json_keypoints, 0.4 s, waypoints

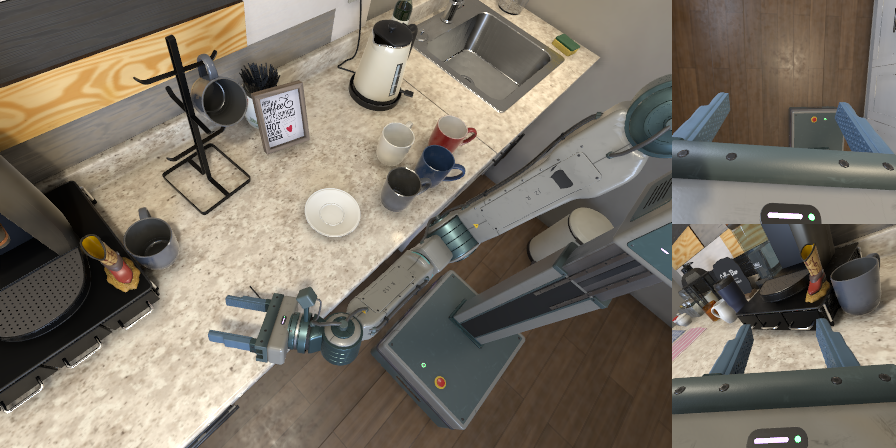R 692 -515 166, 59 -80 -13, -78 -51 -38, 65. L 441 381 391, 34 -9 -94, -8 -99 6, 110. Camera 718 -345 809, -42 -24 -87, -71 69 15
{"right": {"points": [621.3, -419.0, 180.6, 724.5, -493.5, 181.5, 658.7, -536.6, 149.6]}, "left": {"points": [400.0, 391.7, 503.2, 435.7, 316.5, 395.1, 446.7, 445.8, 386.9]}}

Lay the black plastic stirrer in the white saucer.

{"right": {"points": [615.8, -379.4, 154.2, 688.3, -474.7, 118.4, 623.0, -492.0, 100.6]}, "left": {"points": [399.8, 391.6, 503.2, 435.6, 316.4, 395.1, 446.6, 445.7, 387.0]}}
